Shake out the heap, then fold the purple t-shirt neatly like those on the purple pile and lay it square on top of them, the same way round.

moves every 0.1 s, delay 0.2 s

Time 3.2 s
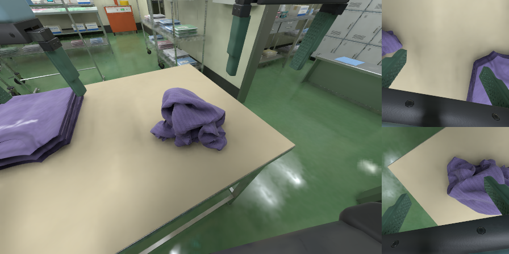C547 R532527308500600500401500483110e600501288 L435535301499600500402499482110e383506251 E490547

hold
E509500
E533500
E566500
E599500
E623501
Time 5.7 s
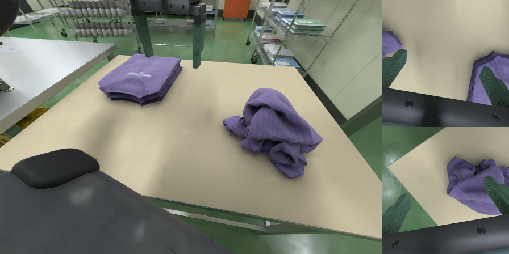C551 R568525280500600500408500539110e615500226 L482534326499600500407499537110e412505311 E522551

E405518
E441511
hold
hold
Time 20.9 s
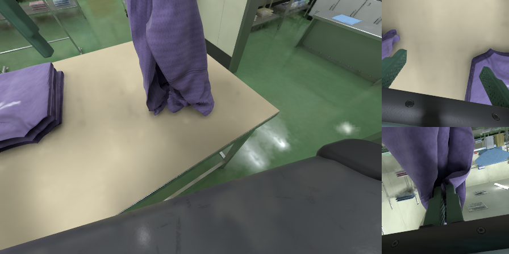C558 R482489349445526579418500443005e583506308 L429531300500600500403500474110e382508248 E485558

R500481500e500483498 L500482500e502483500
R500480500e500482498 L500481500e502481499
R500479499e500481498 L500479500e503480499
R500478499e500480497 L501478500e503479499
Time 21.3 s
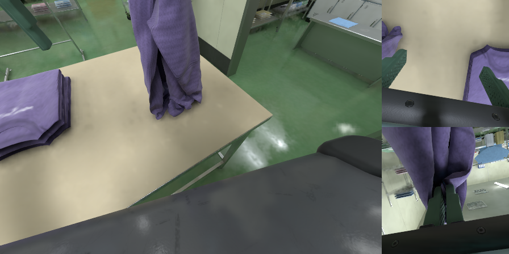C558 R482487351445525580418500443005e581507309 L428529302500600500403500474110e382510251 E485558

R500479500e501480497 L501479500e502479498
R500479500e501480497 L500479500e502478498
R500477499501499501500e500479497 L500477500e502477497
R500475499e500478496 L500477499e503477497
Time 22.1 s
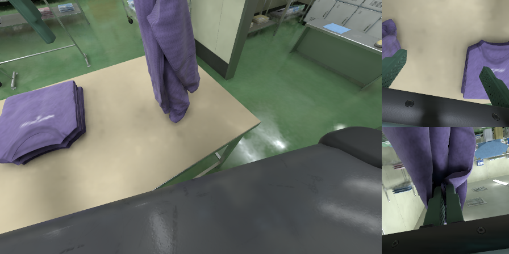C558 R481487356445525580418500443005e580508312 L427529307499600501403499474110e383511255 E485558

R500479499e500479495 L500480499e503480497
R500480499e500479495 L500481500e503480497
R500479499501500500500e501477494 L500479500e503479496
R500477499e501475492 L501477500e505477495
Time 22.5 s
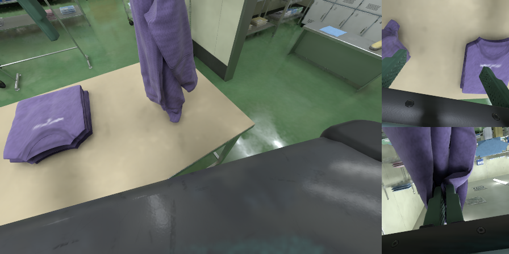C558 R480488360445525580418500443005e579508313 L426530311499600501403499474110e383511258 E485558

R501476499e500475491 L501476499e506477495
R500479500e500477490 L500479500e506479494
R500482501e500478489 L500482500e506479493
R499485502e500480489 L500485501e507482493
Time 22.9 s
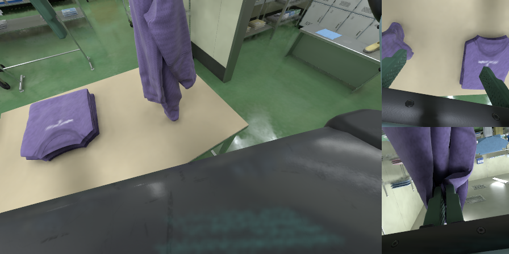C558 R478490366445524580418501443005e577510317 L424532318499600501403499474110e384514263 E485558

R500491503499500500500e500485489 L499490502e508485493
R500496503499500500500e499490492 L499495502499500499500e507489495
R499503504499500500500 L499501503
L500506502
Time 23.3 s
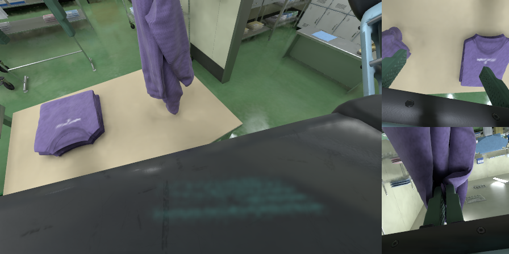C558 R475494376445525580418501443005e575512321 L422536327499600501403499474110e384516269 E485558

L500499501
R501493497
R501496497500500500500
hold
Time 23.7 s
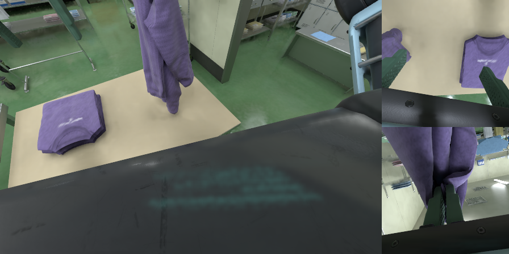C558 R474497380445526579418500443005e574513322 L421539330500600499403500474110e385517270 E485558

R500498500 E505486
E513458
E523424
E530400
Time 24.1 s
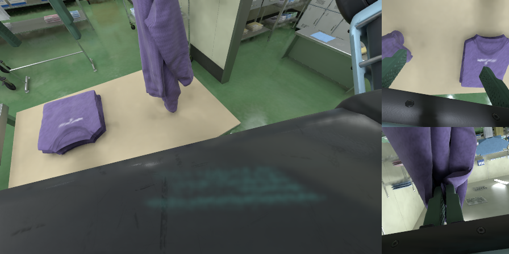C558 R475497380446526580417500444005e574513322 L421538330500600500403500474110e385517271 E485557

E532395
E527411
E518443
hold
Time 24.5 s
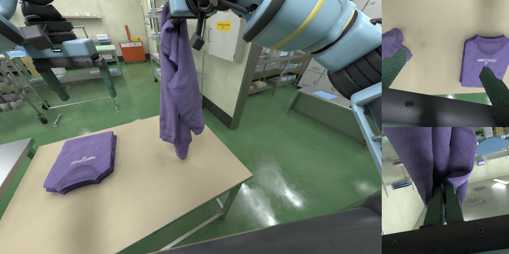C537 R491503378454526585412500453005e583520310 L432545334500600500401500485110e390524280 E491536

hold
hold
hold
hold
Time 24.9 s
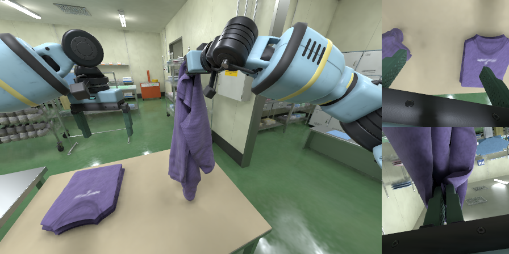C525 R500507377460526588409500458005e588524304 L439549337500600500400500491110e393528285 E495525

hold
hold
hold
hold
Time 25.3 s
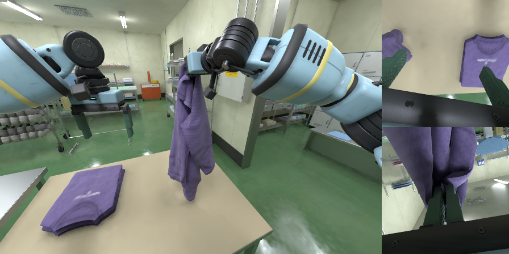C525 R500507377460526588409500458005e588524304 L439549337500600500400500491110e393528285 E495525

hold
hold
hold
hold
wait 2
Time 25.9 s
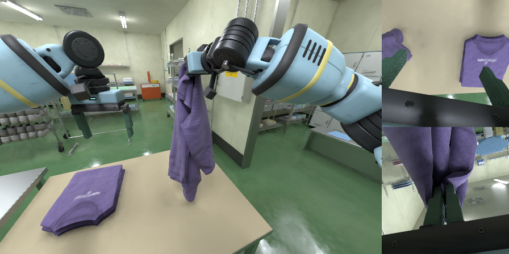C525 R500507377460526588409500458005e588524304 L439549337500600500400500491110e393528285 E495525

hold
L505505501506503498460e492500494
L510511502511506495460e484502489
L511514502514507494460e481506488
L511514502514507494470
L511513502514507494500
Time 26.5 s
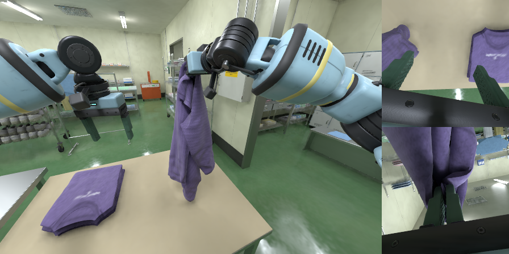C525 R500507377460526588409500458005e588524304 L441552338504599511400505497083e390528283 E495525

L512513503514508493500
L512512502514508493500
L511512502514507494500e485520492
L511512502514507494500
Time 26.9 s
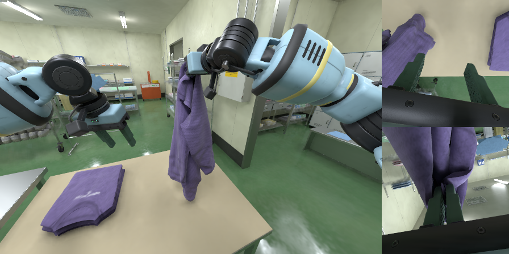C525 R500507377460526588409500458005e588524304 L447558340516594531401513510060e382534279 E495525

L512512502514507494500
L512511501514507493500
L512512501514507493500
L511512501514507494500
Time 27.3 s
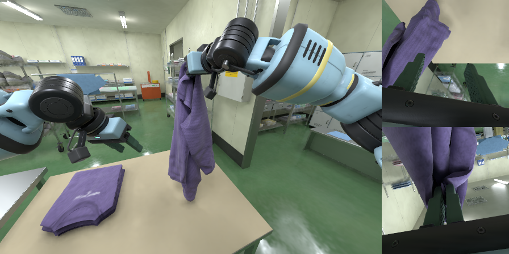C525 R500507377460526588409500458005e588524304 L452564340527584547404518524060e376542275 E495525

L512511501514507494500
L512511501514507494500
L512511501514507494500
L511511501514507493500
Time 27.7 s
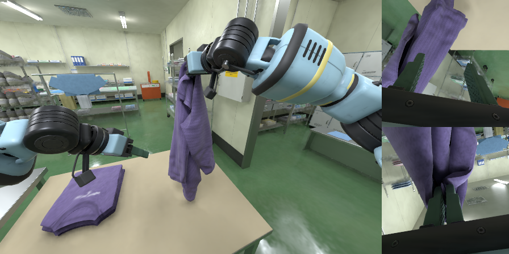C525 R500507377460526588409500458005e588524304 L457569341540569560409520538060e371550271 E495525

L512510500514508493500
L512510500514507494500
L511510500514507494500
L511510500514507493500
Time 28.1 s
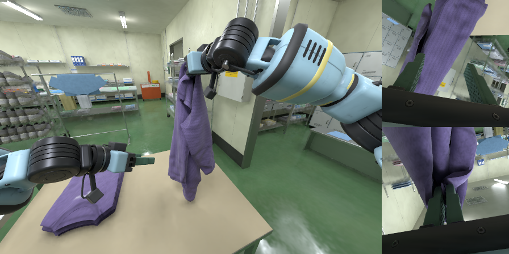C525 R500507377460526588409500458005e588524304 L462574342553551568416518552060e368558266 E495525

L511510499514507493500
L511510499514507494500
L511510499515507494500
L511510499515507494500
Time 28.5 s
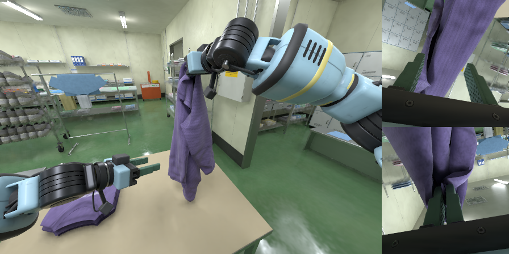C525 R500507377460526588409500458005e588524304 L467578342564531570424513563060e366568263 E495525

L511510499514507493500
L511509499514507493500
L509510499513506494500
L505506499508504497500
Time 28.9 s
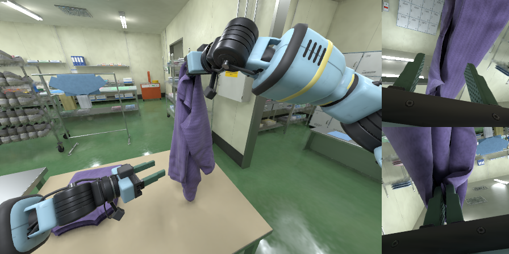C525 R500507377460526588409500458005e588524304 L472583341573510567432505573060e368580260 E495525

L502502499
hold
L500501500500500499500
hold
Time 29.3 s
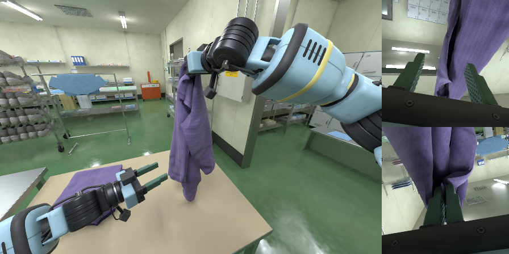C525 R500507377460526588409500458005e588524304 L474585341577501564436500577060e371589258 E495525

hold
hold
hold
L507499506500500500478
L514499513
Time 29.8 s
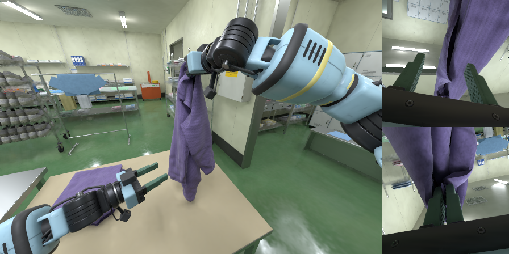C525 R500507377460526588409500458005e588524304 L474585341577500564436500577060e371590258 E495525

L518499516
L517500515
L516499515
L516499515
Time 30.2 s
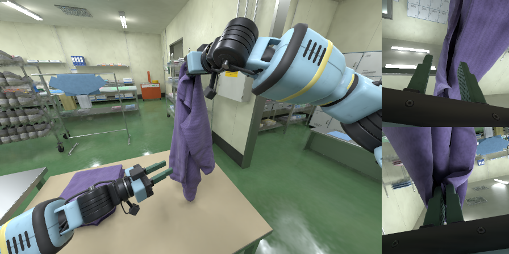C525 R500507377460526588409500458005e588524304 L480585346577500564436500577038e375591264 E495525

L517499515
L517500515
L517499515
L516499515
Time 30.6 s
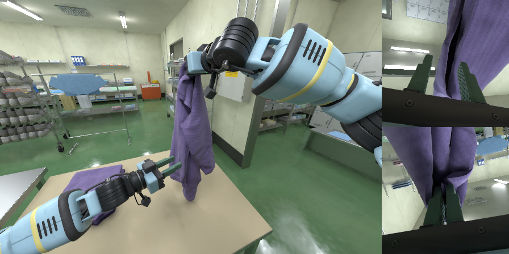C525 R500507377460526588409500458005e588524304 L487585353577500564436500577038e382592271 E495525

L516499515
L516499513
L510499508
hold
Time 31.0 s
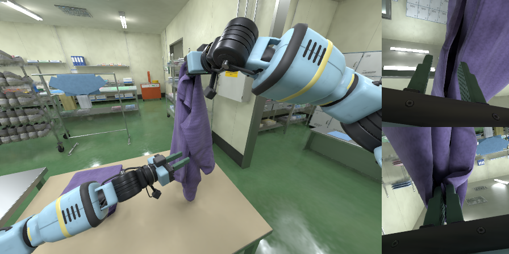C525 R500507377460526588409500458005e588524304 L494584359577500564436500577038e389592278 E495525

hold
hold
hold
hold
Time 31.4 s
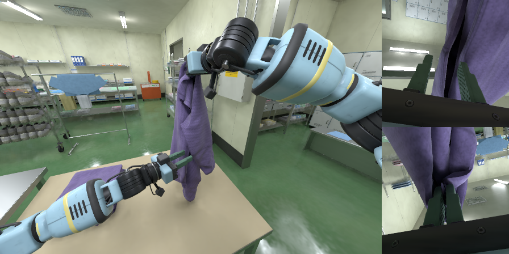C525 R500507377460526588409500458005e588524304 L496584361577500564436500577038e392591280 E495525

hold
L500500500
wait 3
L500500500500500500488
L502500500
L503500501
L505500502
L506500502
